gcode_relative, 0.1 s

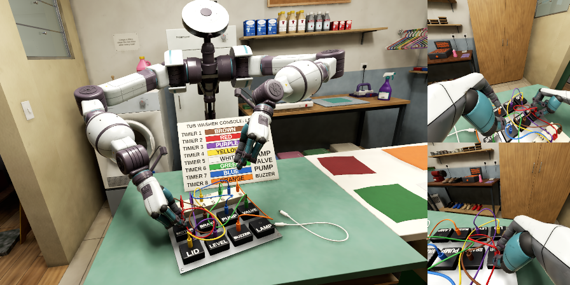R 831 -193 54, -5 54 -84, 100 -2 -7, 0, tips 22 44 153, 27 70 155, 8 56 78. L 785 11 219, 1 -50 -87, -100 0 -1, 14, tips 21 -34 153, 23 -82 155, 8 -55 93. Base. Camera 1442 -127 536, -93 8 -35, 11 99 -7

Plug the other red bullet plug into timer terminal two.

T2 G91 G1 X0.0 Y0.0 Z0.0 A0.0 B0.0 C0.0 S13.6
